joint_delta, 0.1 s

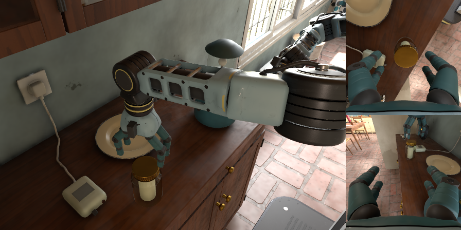R joints 63 21 -91 117 31 -24 123, 331 208 171, 12 94 -32, 99 -12 2, 97, tips 19 -57 131, 19 56 131, -19 56 131, -19 -56 131. L joints -29 108 16 80 -72 79 -163, 440 544 169, 0 0 -100, -94 -35 0, 88, tips 19 52 131, 19 -52 131, -19 -52 131, -19 52 131. Torso joints 739. Camera 103 838 661, 49 -58 -65, -76 -65 1

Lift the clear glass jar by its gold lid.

R500500500501500499500501t500500500 L507490494503492500493495t500496500i500505500m500506500r500495500
